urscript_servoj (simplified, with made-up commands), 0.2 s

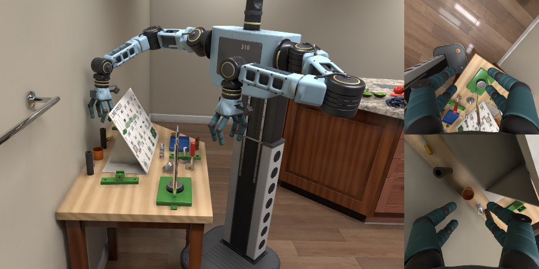R joints 37 89 -56 98 -94 65 93, 408 -490 962, 9 1 -100, -12 99 0, 51, tips 19 -34 131, 19 34 131, -19 34 131, -19 -34 131. L joints 76 54 -81 137 -97 95 72, 321 143 1061, 0 0 -100, 98 -18 0, 54, tips 18 35 131, 19 -35 131, -19 -36 131, -19 35 131. Torso joints 811. Base. Camera 1063 711 1455, -68 -62 -39, -69 72 6
right: servoj([0.6381, 1.5532, -0.9841, 1.7061, -1.6363, 1.1363, 1.6145])
right: rq_move(138)
right: set_thumb([0.019, -0.034, 0.131])
right: set_index([0.019, 0.034, 0.131])
right: set_middle([-0.019, 0.034, 0.131])
right: set_ring([-0.019, -0.034, 0.131])
left: servoj([1.3298, 0.9370, -1.4063, 2.3945, -1.6945, 1.6571, 1.2578])
left: rq_move(132)
left: set_thumb([0.018, 0.035, 0.131])
left: set_index([0.019, -0.035, 0.131])
left: set_middle([-0.019, -0.036, 0.131])
left: set_ring([-0.019, 0.035, 0.131])
set_torso([0.811])
set_base([0.000, 0.000, 0.0000])

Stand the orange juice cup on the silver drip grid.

right: servoj([0.5827, 1.4722, -1.0274, 1.6244, -1.6864, 1.0337, 1.5891])
right: rq_move(137)
left: set_middle([-0.019, -0.035, 0.131])
set_base([0.000, 0.000, 0.0004])
